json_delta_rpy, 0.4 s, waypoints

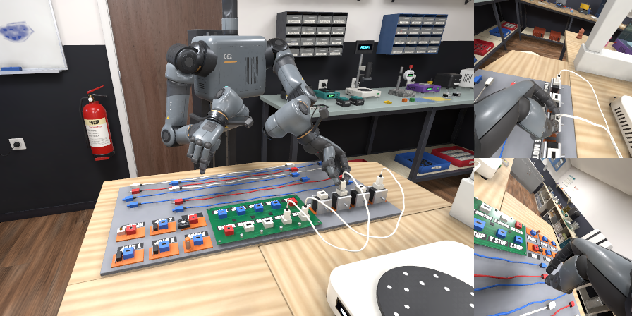R 403 -349 101, -5 -31 -95, 56 -80 22, 0, tips 17 37 124, 24 56 125, 6 44 75, -13 40 67. L 674 -71 89, 67 -25 -70, -2 -95 32, 0, tips 12 -34 122, 24 -55 123, 6 -45 63, -14 -42 56. Base. Camera 1033 -675 444, -74 53 -41, 58 81 -1

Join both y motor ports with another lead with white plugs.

{"right": {"position": {"x": 2.1, "y": -0.1, "z": -1.1}, "rotation": {"roll": 0.4, "pitch": -0.2, "yaw": -0.3}, "thumb": {"thumb_x": 0.0, "thumb_y": -0.3, "thumb_z": 0.1}, "index": {"index_x": 0.2, "index_y": -0.1, "index_z": 0.0}, "middle": {"middle_x": 0.0, "middle_y": 0.0, "middle_z": 0.1}, "ring": {"ring_x": -0.1, "ring_y": 0.0, "ring_z": -0.6}}, "left": {"position": {"x": 4.6, "y": 2.7, "z": -15.0}, "rotation": {"roll": -2.2, "pitch": 2.1, "yaw": 4.6}, "thumb": {"thumb_x": 7.2, "thumb_y": -22.8, "thumb_z": -8.6}, "index": {"index_x": -1.9, "index_y": 18.4, "index_z": -9.2}, "middle": {"middle_x": 0.0, "middle_y": 0.0, "middle_z": 0.1}, "ring": {"ring_x": 0.2, "ring_y": 1.0, "ring_z": 0.7}}}
